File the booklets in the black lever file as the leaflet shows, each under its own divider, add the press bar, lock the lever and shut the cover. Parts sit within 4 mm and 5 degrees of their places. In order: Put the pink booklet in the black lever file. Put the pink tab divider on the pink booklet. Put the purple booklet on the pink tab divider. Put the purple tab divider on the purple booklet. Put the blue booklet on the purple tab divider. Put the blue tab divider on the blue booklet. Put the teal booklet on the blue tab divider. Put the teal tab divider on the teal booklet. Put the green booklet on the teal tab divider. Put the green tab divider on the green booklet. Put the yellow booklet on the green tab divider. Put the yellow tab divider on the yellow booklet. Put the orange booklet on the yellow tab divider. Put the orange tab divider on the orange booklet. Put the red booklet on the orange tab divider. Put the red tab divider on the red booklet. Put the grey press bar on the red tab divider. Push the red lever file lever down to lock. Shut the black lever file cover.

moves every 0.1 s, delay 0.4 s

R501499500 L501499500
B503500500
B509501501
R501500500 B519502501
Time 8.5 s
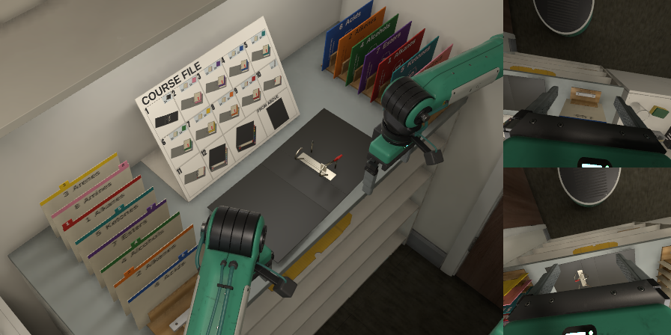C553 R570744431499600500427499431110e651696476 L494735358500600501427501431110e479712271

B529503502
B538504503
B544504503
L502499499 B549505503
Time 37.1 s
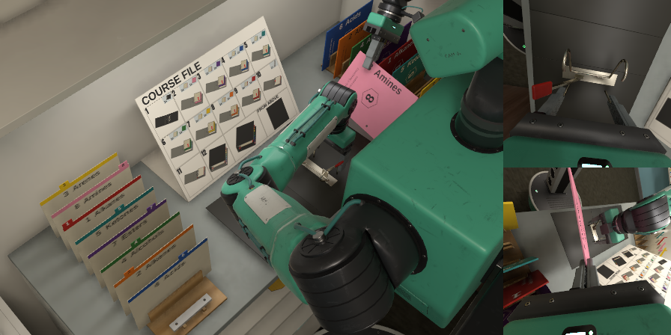C553 R574759527464574443437436457002e663677510 L547801484500600500430500571083e498732406

L501499499
hold
hold
hold
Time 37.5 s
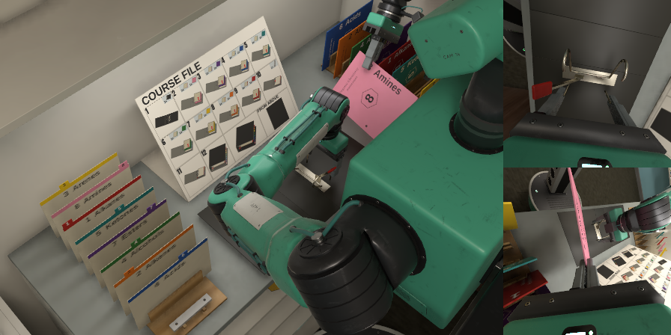C553 R574759527464574443437436457002e663677510 L544800481500600500430500571083e495733404

hold
L500490499
L500475499
L498460495502501501500
L496452490505502503500e477486500
L491459480510503506500
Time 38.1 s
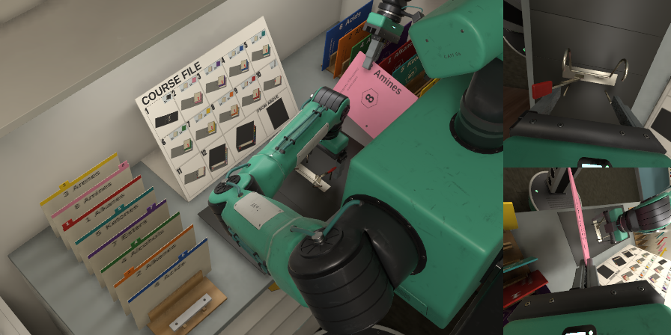C553 R574759527464574443437436457002e663677510 L544800481500600500430500571100e495733404

L486473469517506510500
L482485461521508512460
L482488458523508513460
L483488458523508513460
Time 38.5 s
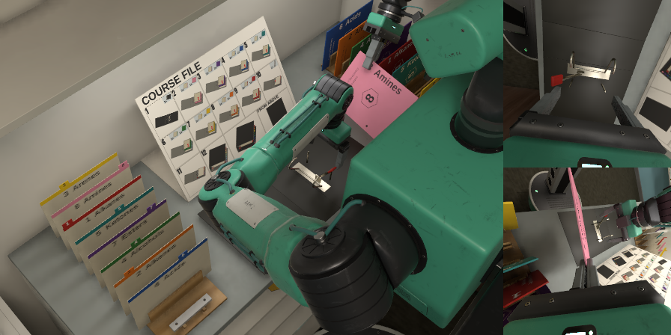C553 R575759527464574443437436457002e663677510 L543786480498600503431496572100e488729404

L484488459522508513460
L484488460521508512469
L485487461521507512500
L488488467518506510500
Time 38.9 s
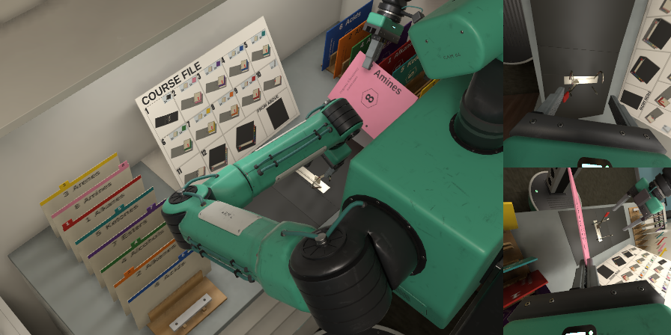C553 R574759527464574443437436457002e663677510 L537777466484593532441465573077e472728392

L491491474513504507500
L495495485508503504500e492496490
L498498493
L499499498501500501500
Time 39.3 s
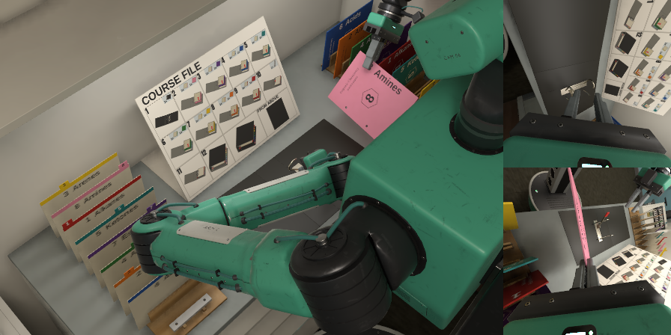C553 R574759527464574443437436457002e663677510 L529771448473571565461431560028e458727376

hold
hold
R490500488 L507502500505500498500
R480503478 L515505503511499497500
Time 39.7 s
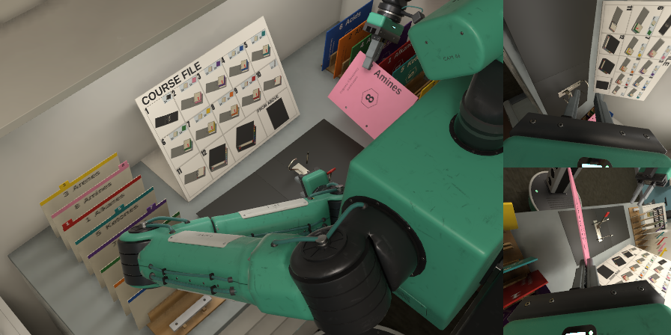C553 R574759527464574443437436457002e663677510 L527770442473563573466423554028e456726374

R474505471 L523508506518498495500
R473505469e486501507 L529509508523498493500e524527499
R473505469500501500500e484501507 L533509508525498492500e527528499
R472505470e484503507 L534509508526499492500e531529499
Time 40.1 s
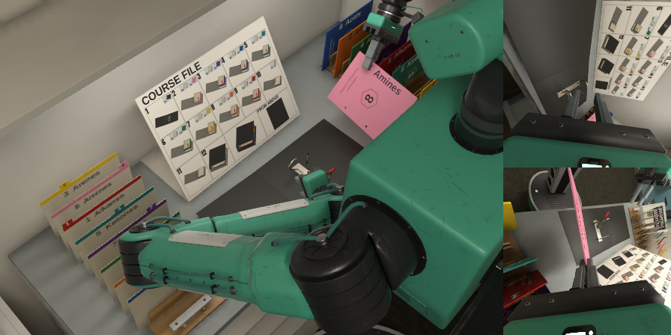C553 R572760524464574443437436457002e662678511 L529771443473560575465421551028e458730373

R476504473e484504506 L533510507526499492500e534528500
R480503478 L534510506527498492500e538527502
R489501487 L534509506527498492500e542525504
L534510505527499492500
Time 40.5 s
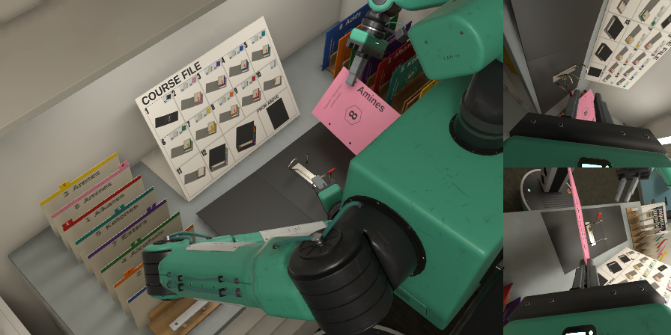C553 R560763512464574444436436457002e656679513 L541775447475536590456413522028e469742372

L532509505526499492500e548525496
L530508504524498493500e550523494
L524505506520499494500e544516500
L516502510516499495500e535510502
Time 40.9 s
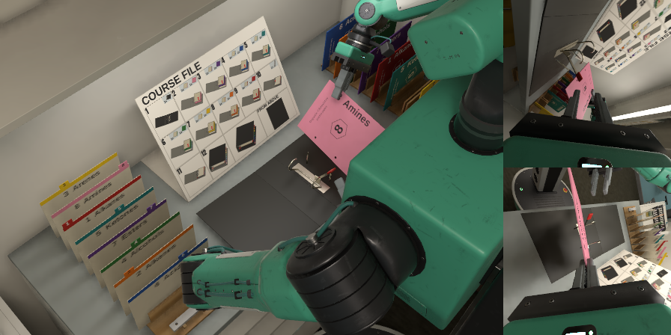C553 R553764505464574444436436457002e653679515 L554779450475506597447416491028e482751373

L505498517509500497500e520505501
L497494519e506500503
L495494513
hold
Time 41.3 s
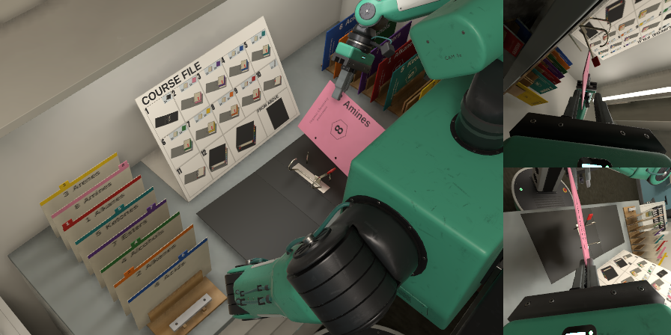C553 R553764505463574443436436457002e653679515 L566783453472475593439430463028e502760372

hold
hold
L497494511
L494488523499499500492
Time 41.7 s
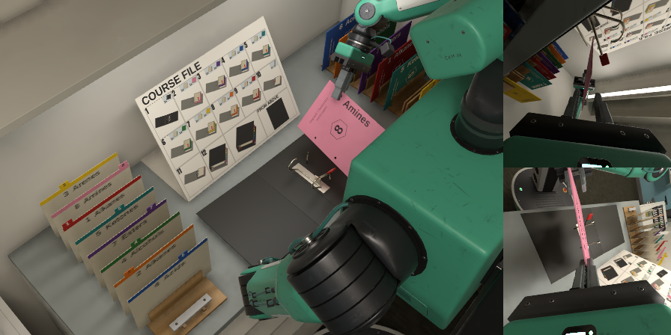C553 R553764505463574443436436457002e653679515 L566782460471469590437435457028e507760373

L492487528
L492491523499500499473
L495494514500500500500
hold
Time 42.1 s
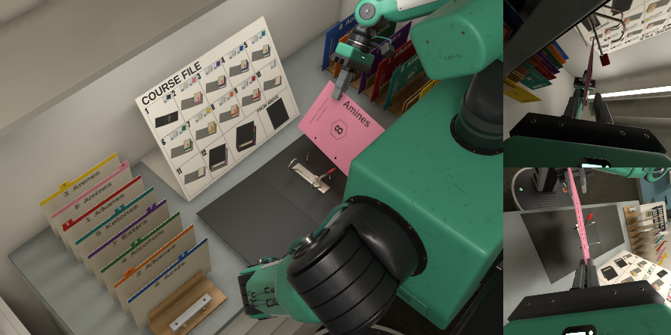C553 R553764505463574443436436457002e653679515 L566781461471469591437435457028e507760373

R501500494500500500500 L499497501
hold
hold
hold
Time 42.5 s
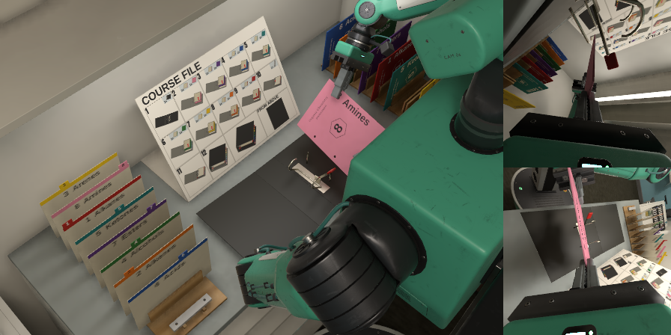C553 R553764506463574444437436457002e653679515 L564777471470470590437435457002e507758378

hold
R500501495500500500528
hold
R500500496
hold
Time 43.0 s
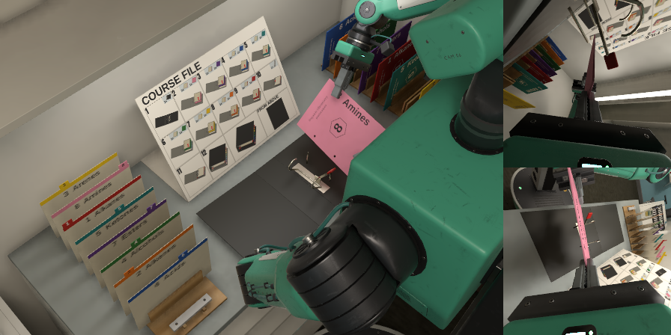C553 R553764506463574444437436457002e653679515 L563777471470469590437435457002e507758378

hold
hold
R501497500500500500540 L501500498
R505489507500500500540 L503505499498499504500
R509481512501499499540 L506510500495498510500
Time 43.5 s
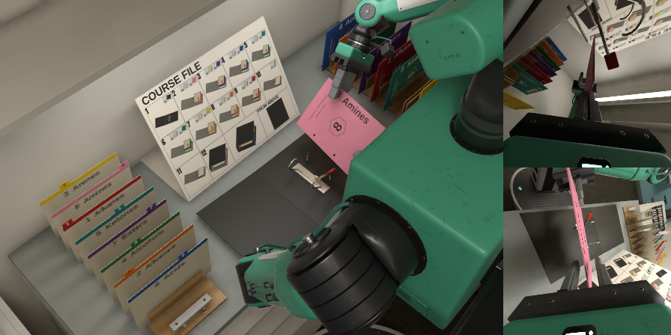C553 R553764505463574444437435457030e653679515 L563777472470470591437434458002e506758378

R505483503506497496540 L507512501491497514500e505499505
R498492489511494492527 L505511502488496516500
R490503475515492489500 L502510503486495518500
R485510467518491487500 L501511503484494519500
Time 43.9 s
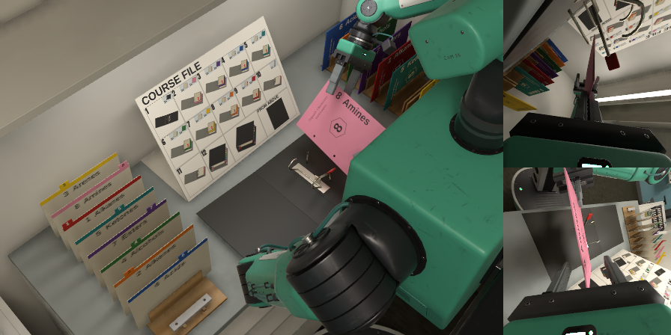C553 R555760508463574444437436457083e655678514 L564779472471471591443429459002e508758378

R484513464518490487500e454491514 L502511503484494519500
R484515465518490487500 L502511502484495519500
R483522468514493490500 L501511501485496518500e503498505
R482529471509496493500 L500511500486497516500
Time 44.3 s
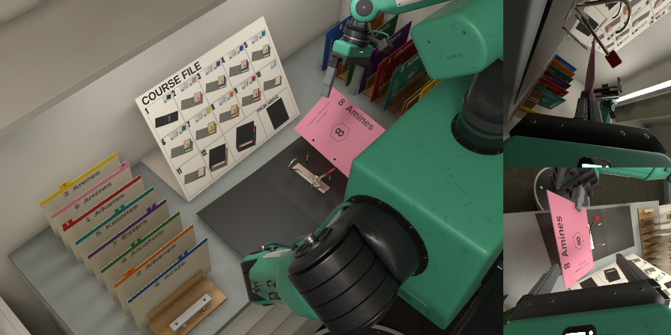C553 R552761500481588457434456439110e648675517 L566784473470483594466410473002e509758379

R485529478504498497500 L500509499489499512500
R489523485 L500508498492500509500
R494512491
R498503496
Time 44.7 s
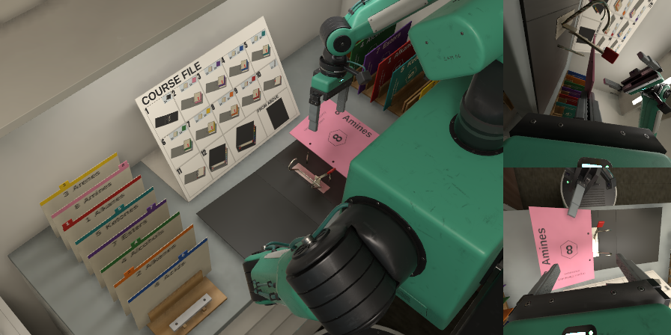C553 R544770487499597475436480426110e625674521 L566790474467496594492401493002e510758380

hold
hold
hold
hold
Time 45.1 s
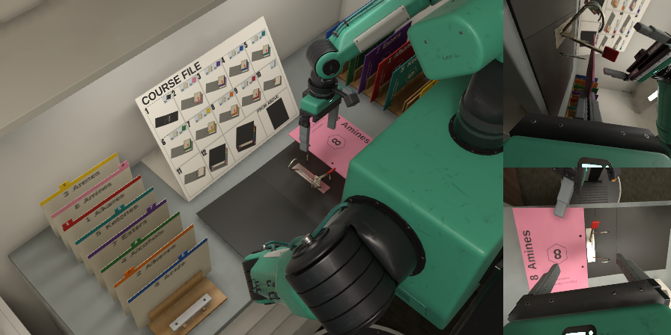C553 R541777484499597476436481425110e619678522 L566792474467500595500400500002e510758380

hold
R500499499 L499499499
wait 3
L499502494500499501500
L499505490499499501500
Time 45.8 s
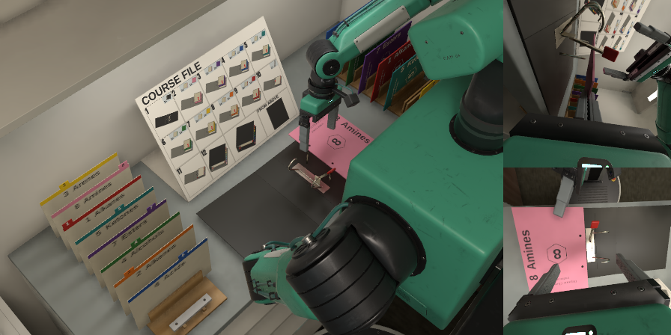C553 R541777484499597476437481425110e619678522 L566792474467500595500400500002e510758379

L499505492
L500502497
L500501499499500499500
L500501499498500498500
L499502499496500497500
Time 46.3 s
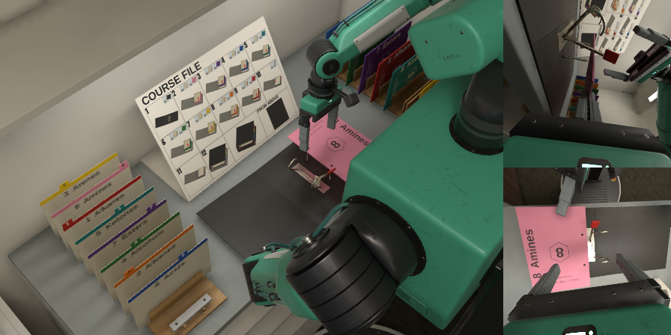C553 R541777484499597476436481425110e619678522 L566793473467501594500400501002e510758378

L500502498496500496500
L500501498497500497500
hold
hold
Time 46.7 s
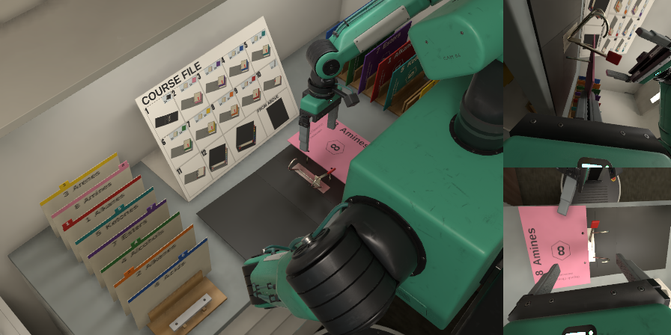C553 R541777484499597476436481425110e619678522 L566795472467504594498400504002e509759377

L500506499
L500514500
L500516499e508500502
L500514499500500500514e507500503
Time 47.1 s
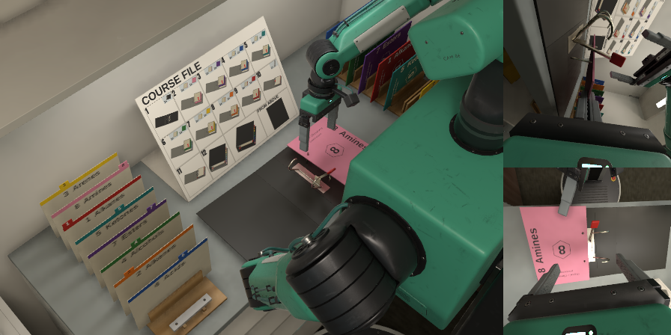C553 R541777484499597476436481425110e619678522 L566795472467509594495400508002e509759377

L500508499500500499506
hold
L500499498500500500500
hold
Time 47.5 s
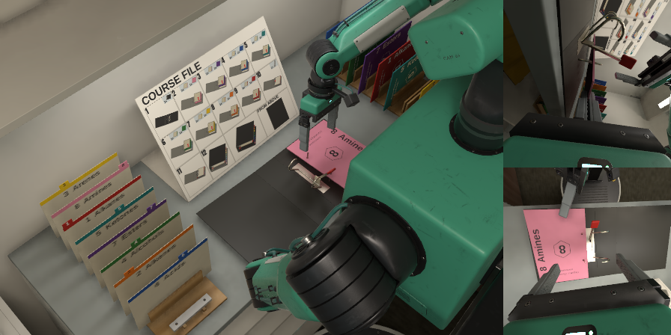C553 R541777484499597476436481425110e619678522 L566801472467509594495400508002e512759377

hold
R500499499501499500460 L501499497
R501499499502497501460 L505497487
R503498500504494502460 L508494476500500500504
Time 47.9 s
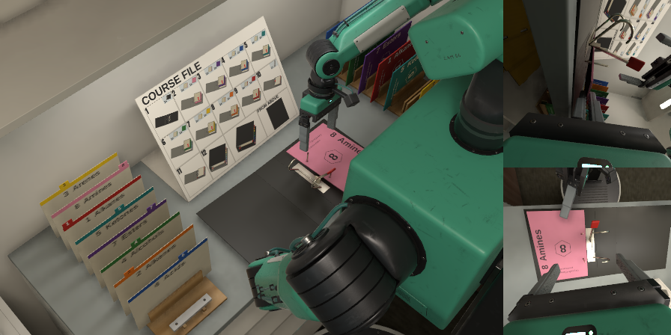C553 R541777484499597476436481425110e619678522 L565802472467509594495400508006e512759377

R506498501506490503460 L510491470
R508497502507488504466 L509488470500499499519
R509497503509486504500e506493500 L500486476496498496500e488502490
R510497504510484505500e506492500 L487484482492497493500
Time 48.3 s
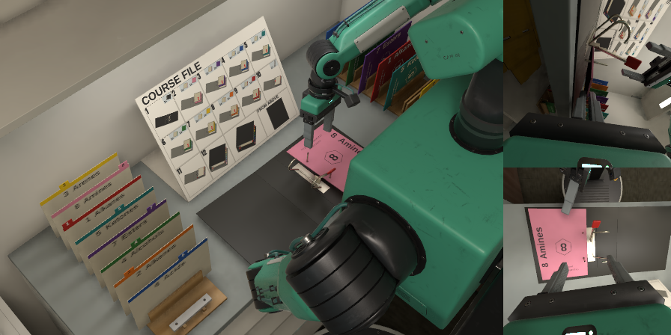C553 R542777484499598478440482422062e619678522 L567801468467509594495400508011e511761374

R509497504510483505500 L477478483487495488500
R509498504510483505500 L471474478483494485500
R509497503510484505500 L466470475481494484500e466496477
R509497502510484505500e520507498 L461470474481494484500e465493479
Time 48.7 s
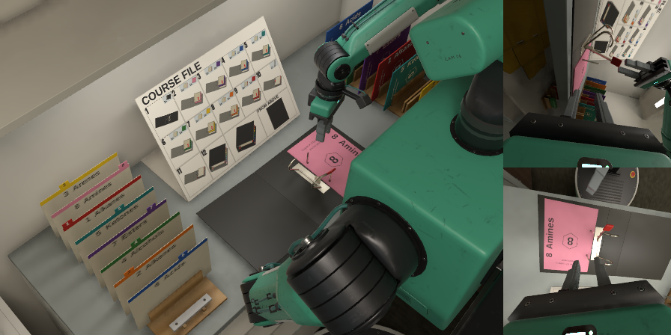C553 R545776486496599490458489410028e622675522 L567796458465517592489402514030e506762369

R509496503510484506500 L452473477483494487500e461489479
R510497504510484506500 L445478480485495490500e458486478
R509496504510483506500 L440480482486496492500e455481478
R508497503510484505500e520506496 L440481482487496493500e456479477
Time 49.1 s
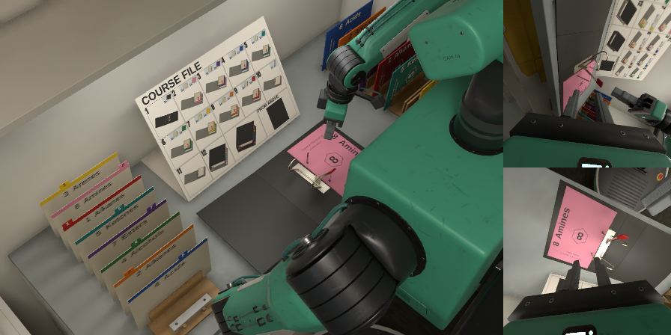C553 R549775488491600501479499402028e625674521 L556786449465544582468412534030e496761362

R508496502511484505500e525510494 L440481482487497493500e457475477
R509496502510484505500 L442481481487497493500e459472477
R509496503510484506500 L442480481487496493500e460469477
R509496503510483506500e524505491 L441480482487496493500
